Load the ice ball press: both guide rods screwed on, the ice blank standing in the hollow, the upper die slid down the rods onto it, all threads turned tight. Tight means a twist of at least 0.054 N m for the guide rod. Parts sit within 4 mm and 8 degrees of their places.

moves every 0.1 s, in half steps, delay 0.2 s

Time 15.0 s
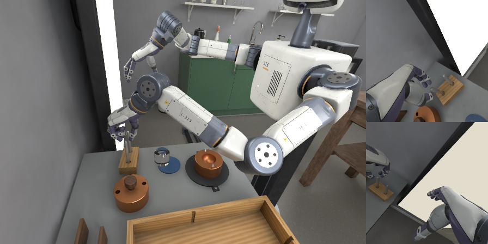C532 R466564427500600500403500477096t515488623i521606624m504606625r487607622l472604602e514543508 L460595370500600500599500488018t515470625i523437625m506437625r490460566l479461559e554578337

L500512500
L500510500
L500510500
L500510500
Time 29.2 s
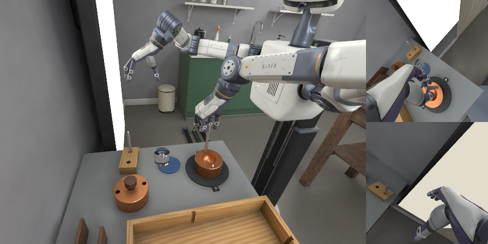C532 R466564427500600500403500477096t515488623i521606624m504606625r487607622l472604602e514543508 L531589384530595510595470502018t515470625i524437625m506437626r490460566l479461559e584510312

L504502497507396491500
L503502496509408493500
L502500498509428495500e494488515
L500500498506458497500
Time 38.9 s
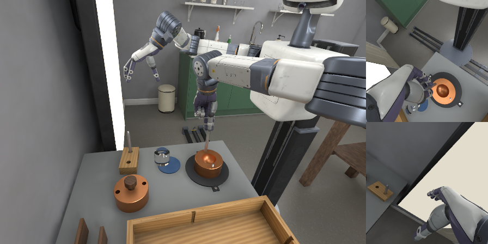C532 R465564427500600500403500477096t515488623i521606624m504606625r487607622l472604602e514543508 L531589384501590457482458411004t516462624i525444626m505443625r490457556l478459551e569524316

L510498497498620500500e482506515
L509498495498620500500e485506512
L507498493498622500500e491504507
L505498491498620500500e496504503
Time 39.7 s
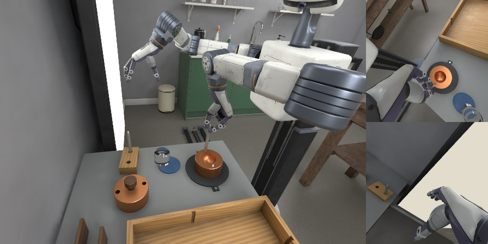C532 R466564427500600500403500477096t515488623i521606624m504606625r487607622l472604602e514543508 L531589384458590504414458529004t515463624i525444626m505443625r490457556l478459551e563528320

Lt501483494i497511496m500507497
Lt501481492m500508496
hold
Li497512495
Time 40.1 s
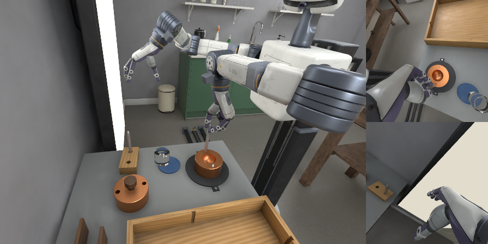C532 R466564427500600500403500477096t515488623i521606624m504606625r487607622l472604602e514543508 L531589384460591515424459550004t516463624i525444626m505443625r490457556l478459551e564528319

L502498498500498502500t501491497i498506498m500504498
L502498498500496502500t500500501i499500500m500501500
L500498500500490502500t500502500i500497500m500498500
L500498500500480502500t500503500i500496500m500495500
L500500502500462500500t500505499i500492500m500493500r500501502l500501501
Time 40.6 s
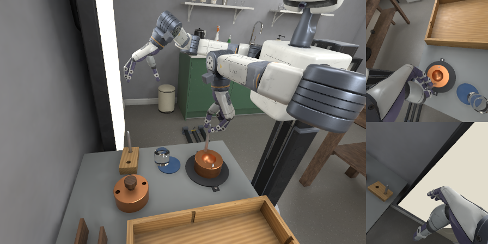C532 R466564427500600500403500477096t515488623i521606624m504606625r487607622l472604602e514543508 L531589384460591514423458548007t515464625i524443626m505443625r490457556l478459551e564528319

L501500504500440500500t500506499i499494499m501493500r500503503l501503503
L501502506500414500500t500503500i499497499m501498500r500501505l501502505e495492509
L499500506500394500500i500501499r500501503
L497500506500382500500i500501500r500500502l500500502
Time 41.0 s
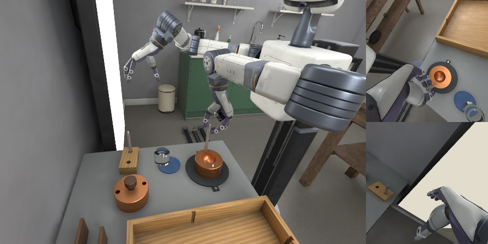C532 R466564427500600500403500477096t515488623i521606624m504606625r487607622l472604602e514543508 L531589384457590500412458521019t515470624i524435625m506435625r490459558l479461553e563528320

L497500504500380500500r500500502l500500502e507494495
L494500503500380500500r500500502
L494498503500378500500r500500502l501500502e519488487
L494500503500378500500r500500502
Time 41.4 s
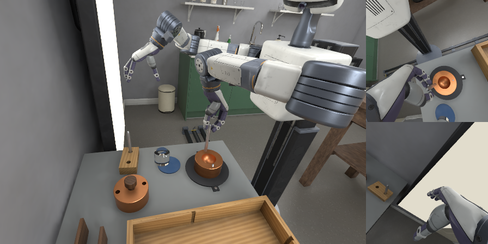C532 R466564427500600500403500477096t515488623i521606624m504606625r487607622l472604602e514543508 L531589384471590468425458449019t515470624i524436625m506436625r490459562l478461557e563527320

L492500501500378500500r500500502l500500502e528484480
L494500497500378500500r500500502e532482480
L494500497498378500500
L496500497498378500500r500501501e536476481
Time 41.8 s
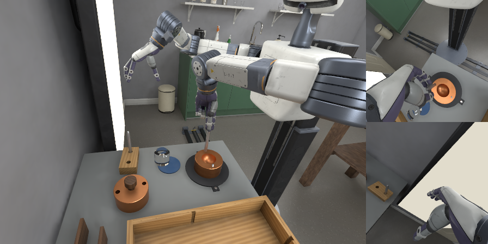C532 R466564427500600500403500477096t515488623i521606624m504606625r487607622l472604602e514543508 L531589384506590457490458410019t515470624i524436625m506436625r490459565l479461559e568524317

L496500497500376502500
L497498494500378502500e539468487
L499500492500378500500
L499500492500378500500
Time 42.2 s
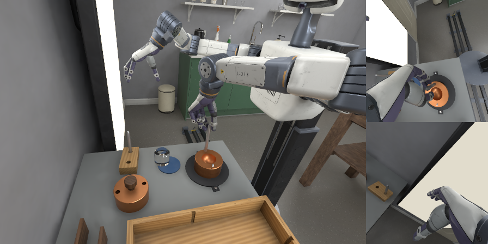C532 R466564427500600500403500477096t515488623i521606624m504606625r487607622l472604602e514543508 L531589383536590477562458434019t515470624i524436625m506436625r490460566l478461560e575520313

L501500494500376500500e521462505
L501500496500376500500
L503500496498378500500
L505500495498378500500e497460527
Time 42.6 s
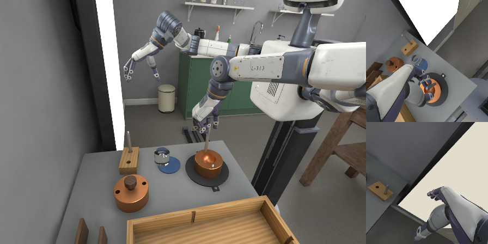C532 R466564427500600500403500477096t515488623i521606624m504606625r487607622l472604602e514543508 L531589383542590513590458505019t515470624i524436625m506436625r490460566l478461560e581513312

L505500495500376500500
L504500497500388500500e487462536
L504500499500408498500
L502500500500440500500
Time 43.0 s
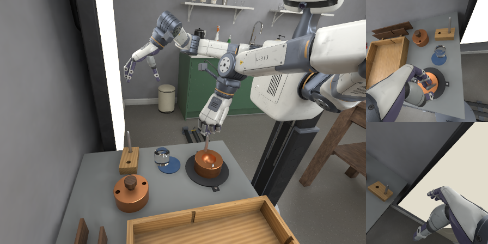C532 R466564427500600500403500477096t515488623i521606624m504606625r487607622l472604602e514543508 L532589383517590540555458572019t515470624i524436625m506436625r490460566l478461560e581505317

L502500500500470500500
hold
hold
hold
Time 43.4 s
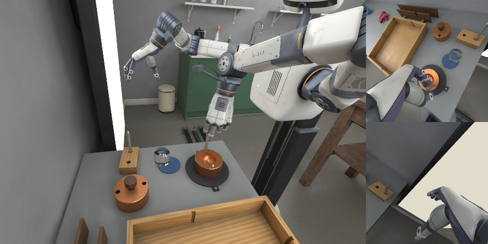C532 R466564427500600500403500477096t515488623i521606624m504606625r487607622l472604602e514543508 L532589383502590543526458587019t515470624i524436625m506436625r490460566l478461560e579501322

L498500502t500496500i500504500m500504500
L498500502500502500500
L498500500500506500500t500496500i500505500m500505500
L498500500500510500500t500496500i500505500m500499500
L498500502500522500500t500496500i500505500m500499500
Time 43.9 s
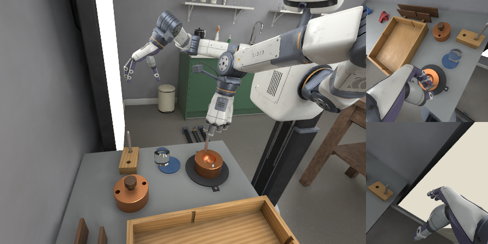C532 R466564427500600500403500477096t515488623i521606624m504606625r487607622l472604602e514543508 L531589384502590543526458587013t515467624i524439625m506438625r490460566l478461560e578501322

L498500502500536500500t499500500i500501500m500501500
L496502501500558500500t500494498i499503498m500506498r500500499l501500499e510514483
L496502503500578500500t501487495i498507497m500509497r500500497l501500497
L495500505502600500500t502481492i498510496m500510495
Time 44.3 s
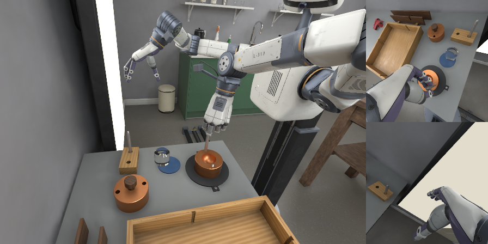C532 R466564427500600500403500477096t515488623i521606624m504606625r487607622l472604602e514543508 L531589384509590542539458582009t515464625i524442626m506438626r490460566l478461560e579503320

L495500507502612500500t501484494i498508497m500509496r500500497l501500497e508536473
L495500507502618500500t501484494i498509497m500510496r500500497l501499497
L497500508500620500500r500500497
L497500510502622500500t500485494i498508497m500509496r500500497l500500498e485536490
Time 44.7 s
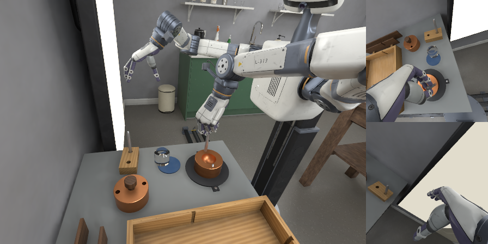C532 R466564427500600500403500477096t515488623i521606624m504606625r487607622l472604602e514543508 L531589383533590528581458541006t516463624i524443625m506440625r490460563l479461556e581508315

L499500510502622500500t500487496i498506498m500508497r500499497l500500498e479532497
L501500510502620500500t500485494i498507497m500509496e474532501
L505500509502622500500t501482493i498508497m500509496r500499498l500499498e471532506
L505500507500622498500t500484494i499507497e467530510
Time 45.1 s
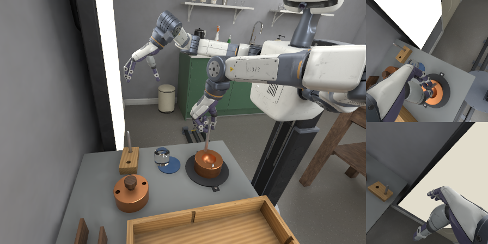C532 R466564427500600500403500477096t515488623i521606624m504606625r487607622l472604602e514543508 L531589383543590494584458467007t516463624i524443625m506440625r490460559l479461553e578515313

L507500507500624498500t500483493i498508497r499499499l500499499e464528515
L509500505500622498500i498508497r499499499l500499499e464522519
L508498503500622498500t499488496i499505498m500507497e466516521
L508498501500622498500t500486495i499506498r500499499e468518520
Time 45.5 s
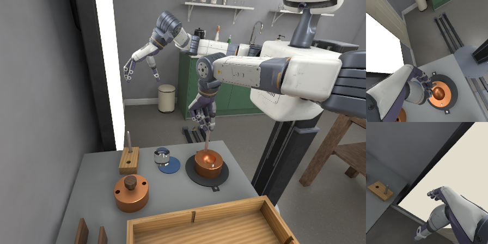C532 R466564427500600500403500477096t515488623i521606624m504606625r487607622l472604602e514543508 L531589384523590463529458414007t516463624i524443625m506440625r490459557l479459551e572522315

L508500501500620500500t500485494i498507497m500509496r500498499l500499500e472514520
L508500499500620500500t499488496i499505498m500507497e476512517
L508498497500620500500e480508517
L505500495498618498500e485510510
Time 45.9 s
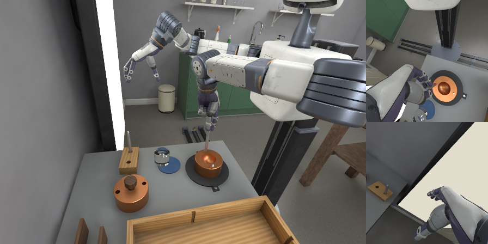C532 R466564427500600500403500477096t515488623i521606624m504606625r487607622l472604602e514543508 L531589384488590459454458422007t516463624i524443625m506440625r490457556l478458551e566525319

L505500493498620500500e491506507
L503500494500620500500
L501500492500618500500e503504496
L501500494498600500500e505500495
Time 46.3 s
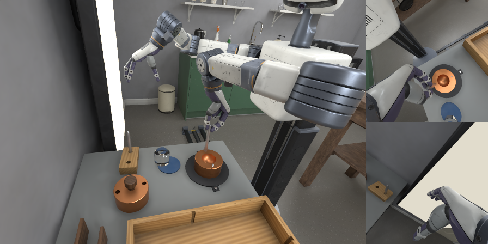C532 R466564427500600500403500477096t515488623i521606624m504606625r487607622l472604602e514543508 L531589384461590482411458483007t516463624i524443625m506440625r490457556l478458551e563527321

L499498496498574500500
L498498498500540500500
hold
L500500500
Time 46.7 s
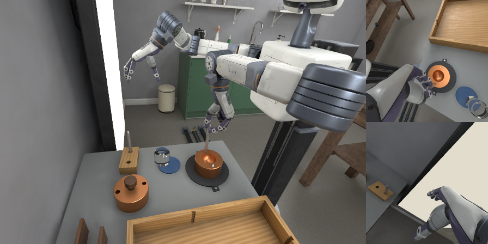C532 R466564427500600500403500477096t515488623i521606624m504606625r487607622l472604602e514543508 L531589384459590512421458545007t516463624i524443625m506440625r490457556l478458551e564528320

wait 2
Lt500494498i499503499m500504498
L500500500500496500500t499500500i500501500m500500501
L500500502500486500500t500502500i500498500m500498500
L500500502500472502500t500503500i500496500m500496500
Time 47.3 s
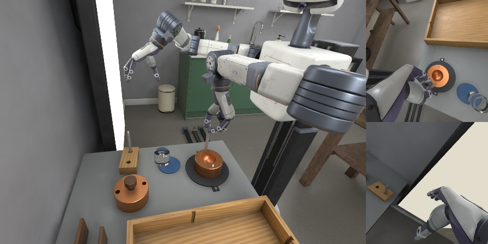C532 R466564427500600500403500477096t515488623i521606624m504606625r487607622l472604602e514543508 L531589384460590514424458549007t516463624i524443625m506440625r490457556l478458551e564528319

L501500504500450502500
L501500504500428500500m500499500e493490511
L499500506500404500500t500502500i500499500r500501502l500501501
L497500506500388500500t500502500i500499500r500502506l501502505
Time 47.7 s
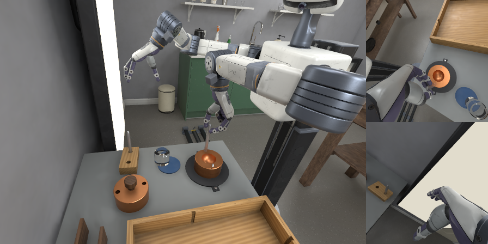C532 R466564427500600500403500477096t515488623i521606624m504606625r487607622l472604602e514543508 L531589384457590506416458533014t515467624i524439625m506437625r490457556l478458551e563529320

L497500506500380500500t500502500i499499500r500501504l500501503e504496497
L495500505500376500500i499499500r500503504l501501505
L494500503500378500500r500502504l500500503e517488488
L494500501500376500500
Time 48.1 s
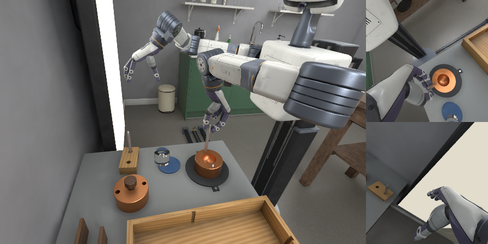C532 R466564427500600500403500477096t515488623i521606624m504606625r487607622l472604602e514543508 L531589384465590475416458467016t515469624i524438625m506437625r490458560l478460554e563527321

L494498501500376500500r500500502l500500502e528484480
L494500499500378500500r500500502
L494500497500378500500e534480479
L494500497500376500500r500499501l501501501
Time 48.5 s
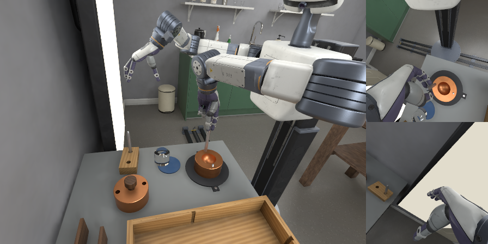C532 R466564427500600500403500477096t515488623i521606624m504606625r487607622l472604602e514543508 L531589384497590457472458414017t515469624i523437625m506437625r490460564l478460558e567525318

L496498497500380502500
L495500495498378502500e537468487
L497500494500378500500
L499500494500378500500
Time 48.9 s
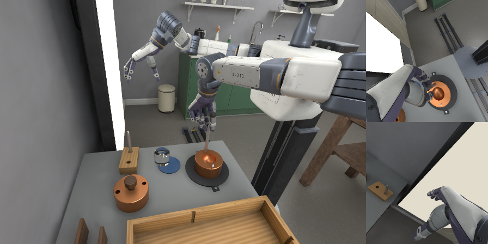C532 R466564427500600500403500477096t515488623i521606624m504606625r487607622l472604602e514543508 L531589384531590470547458423017t515469624i523437625m506437625r490460566l479461559e574521314

L501500494500376500500e524464501
L501500494500376500500
L503498496500376500500e510458517
L503500496500376500500
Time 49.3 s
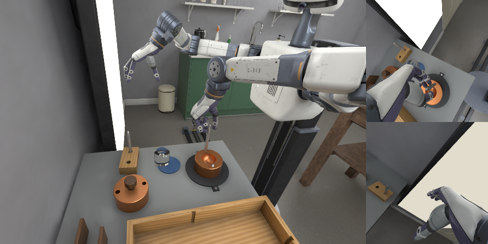C532 R466564427500600500403500477096t515488623i521606624m504606625r487607622l472604602e514543508 L531589383543590504589458486017t515469624i523437625m506437625r490460566l479461559e580514312

L503500496498374500500e494458531
L506500497500380498500
L506500499500398500500e485466536
L504500499500422500500
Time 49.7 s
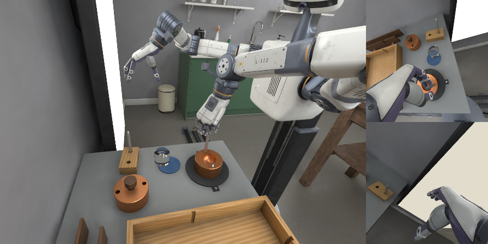C532 R466564427500600500403500477096t515488623i521606624m504606625r487607622l472604602e514543508 L531589384525590536568458560017t515469624i523437625m506437625r490460566l479461559e581506316

L502500500500456500500
hold
L500500498500498498500
hold
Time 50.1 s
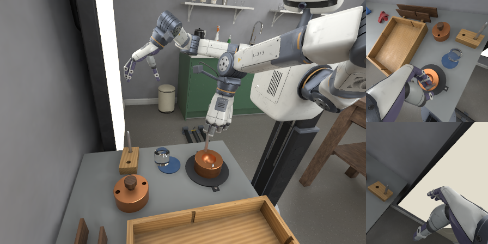C532 R466564427500600500403500477096t515488623i521606624m504606625r487607622l472604602e514543508 L531589384502590543525458587017t515469624i523437625m506437625r490460566l479461559e578501322

L500500500500500500500
hold
hold
Lt500497501i500503501m500505500
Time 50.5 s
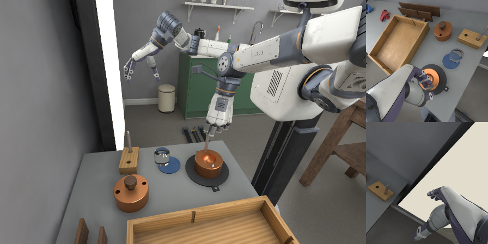C532 R466564427500600500403500477096t515488623i521606624m504606625r487607622l472604602e514543508 L531589383502590543524458587017t515469624i523437625m506437625r490460566l479461559e578501322

L498500500500502500500
L498500502500506500500t500496500i500505500m500505500
L498500502500510500500t500494500i500506500m500500499
L498500502500522500500i500506499
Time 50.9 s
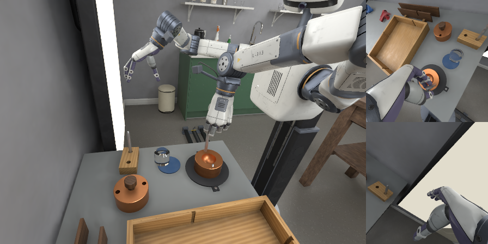C532 R466564427500600500403500477096t515488623i521606624m504606625r487607622l472604602e514543508 L531589383502590543525458587012t515467625i523440626m506440626r490460566l479461559e578501322

L498500502500536500500t500497499i500503499m500504499
L496500503500558500500t501491497i499505498m500508498r500500498l500500498e510514481
L494500503502578500500t501486494i498507497m500509497r500500497
L495500505502600500500t501484494i498508497m500510496r500500497l501500497
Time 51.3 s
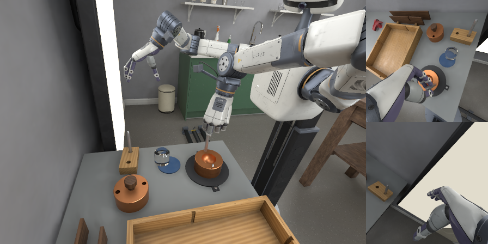C532 R466564427500600500403500477096t515488623i521606624m504606625r487607622l472604602e514543508 L531589383510590542541458581008t516464625i524442626m506440626r490460566l479461559e579503320

L495500507502614500500t500483493i498509496m500510495r500500497e508534473
L495500509502620500500t500482493i498510496m500511495r500500497l501499498
L497498510502622500500r500500497l500500498
L497498510502622502500r500500497l500500498e488538487
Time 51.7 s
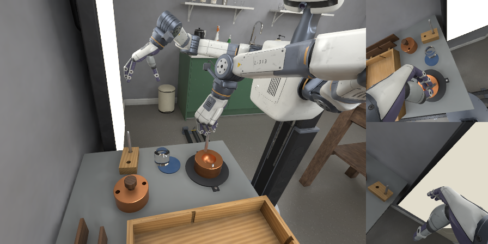C532 R466564426500600500403500477096t515488623i521606624m504606625r487607622l472604602e514543508 L531589383536590525584457534006t517462624i524443625m506441625r490460562l479461556e581508315

L499498510502622500500l500500498e481532496
L501498510502622500500i498509497r500499497l500499498e476532501
L503498510502622498500e469534506
L505498509502622498500e467528510
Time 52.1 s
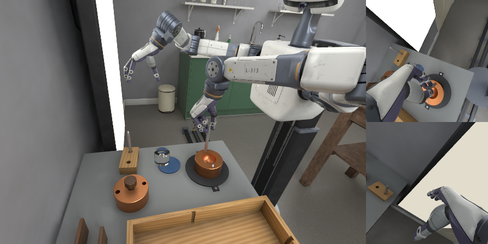C532 R466564427500600500403500477096t515488623i521606624m504606625r487607622l472604602e514543508 L531589383542590489580458458006t517463624i524443625m506441625r490460559l479460553e578515313

L507498507500622498500r499499499l500499499e464526517
L509498507500622498500e464524519
L509498505500622498500e464520521
L508498503500624498500t499482493r500498499l500499499e468514520
